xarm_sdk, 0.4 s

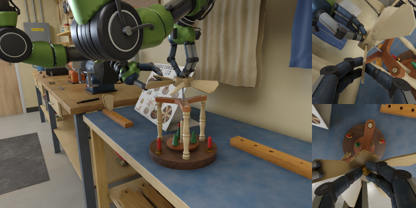R 500 -127 279, 0 -1 -100, 1 -100 1, 4, tips 0 -11 144, 12 12 146, -12 10 146. L 498 -26 251, 34 -93 -15, -54 -6 -84, 0, tips 0 8 144, 12 -7 146, -12 -7 146. Base. Camera -72 -590 361, 68 69 -24, 71 -70 -3
right.set_servo_cartesian([500.1, -127.4, 279.0, 179.7, -0.1, 0.5])
right.set_gripper_position(30)
right.move_thumb(0.0, -10.8, 143.9)
right.move_index(11.5, 11.7, 145.7)
right.move_middle(-11.5, 9.9, 145.6)
left.set_servo_cartesian([497.7, -26.1, 251.1, -100.4, -31.3, -154.2])
left.set_gripper_position(0)
left.move_thumb(0.0, 8.3, 144.4)
left.move_index(11.5, -7.5, 145.9)
left.move_middle(-11.5, -7.2, 146.1)
base.move(0.0, 0.0, 0.0)

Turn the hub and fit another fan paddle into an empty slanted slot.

right.set_servo_cartesian([499.7, -128.2, 279.6, 179.7, -0.1, 0.5])
right.set_gripper_position(0)
right.move_thumb(0.0, -1.2, 139.7)
right.move_index(11.5, 0.3, 140.8)
right.move_middle(-11.5, 0.9, 141.7)
left.set_servo_cartesian([498.2, -28.0, 251.1, -100.3, -31.3, -154.3])
left.set_gripper_position(1)
left.move_thumb(0.0, -5.4, 138.2)
left.move_index(11.5, 3.6, 141.0)
left.move_middle(-11.5, 3.9, 141.2)
base.move(0.0, 0.2, 0.0)
